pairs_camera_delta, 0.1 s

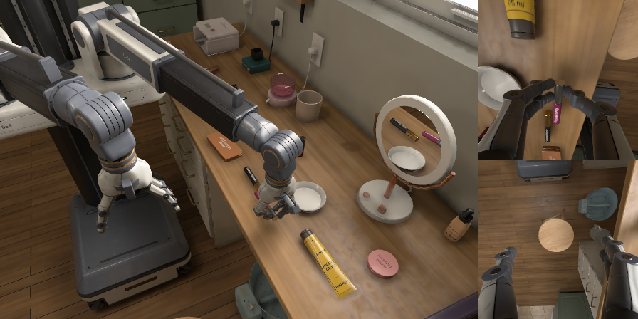R -206 112 687, 1 72 69, 91 -29 29, 126, tips 0 -75 146, 12 74 147, -12 74 147. L 89 137 867, 1 64 77, -90 33 -27, 11, tips 0 16 145, 12 -13 147, -12 -12 146. Camera 1510, -2 -72 -69

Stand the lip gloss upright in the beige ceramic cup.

R: position x=+0 y=+0 z=+0 rotation rx=-0.1 ry=+0.1 rz=+0.0 | L: position x=+8 y=-44 z=+2 rotation rx=-5.5 ry=-0.4 rz=-4.5 grip=-11 thumb thumb_x=+0 thumb_y=-5 thumb_z=-2 index index_x=+0 index_y=+4 index_z=-1 middle middle_x=+0 middle_y=+4 middle_z=-2
